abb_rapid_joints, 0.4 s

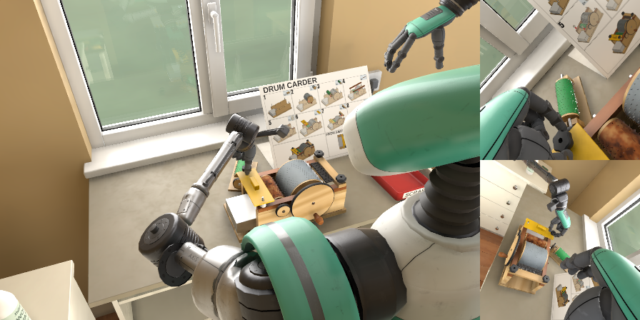R joints 91 53 -40 70 104 -113 -45, 477 -335 1280, -1 1 -100, 28 96 1, 96, tips 15 -12 123, 21 106 124, 4 106 125, -13 107 122, -28 104 102. L joints 65 27 -58 86 42 -74 33, 602 70 996, 0 1 -100, -97 26 0, 11, tips 12 -30 124, 18 -67 126, 7 -44 72, -10 -41 64, -21 -40 58. Torso joints 316. Base. Camera -216 330 1655, 77 -23 -59, -32 -95 -5
T_ROB_R: MoveAbsJ [91.2,52.9,-39.5,69.6,104.4,-112.9,-45.2], vmax, fine, tool0;
T_ROB_R: g_MoveTo 96.0;
T_ROB_R: Set_thumb [14.9,-12.1,123.1];
T_ROB_R: Set_index [21.1,105.7,124.2];
T_ROB_R: Set_middle [4.0,106.3,125.3];
T_ROB_R: Set_ring [-12.5,106.7,121.6];
T_ROB_R: Set_little [-28.2,104.4,102.2];
T_ROB_L: MoveAbsJ [64.5,26.9,-57.8,86.2,42.0,-74.0,33.5], vmax, fine, tool0;
T_ROB_L: g_MoveTo 10.7;
T_ROB_L: Set_thumb [11.9,-29.8,124.4];
T_ROB_L: Set_index [18.3,-66.6,125.7];
T_ROB_L: Set_middle [6.8,-44.4,71.5];
T_ROB_L: Set_ring [-10.0,-40.7,64.3];
T_ROB_L: Set_little [-21.0,-39.9,57.8];
Set_torso [316.3];
Set_base [0.0,0.0,0.0];

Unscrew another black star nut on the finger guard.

T_ROB_R: Set_thumb [14.9,-12.0,123.1];
T_ROB_L: g_MoveTo 16.4;
T_ROB_L: Set_thumb [17.1,-25.1,124.4];
T_ROB_L: Set_index [14.0,-72.2,126.1];
T_ROB_L: Set_middle [6.8,-44.4,70.7];
T_ROB_L: Set_ring [-10.1,-40.7,64.4];
T_ROB_L: Set_little [-20.5,-40.0,57.9];
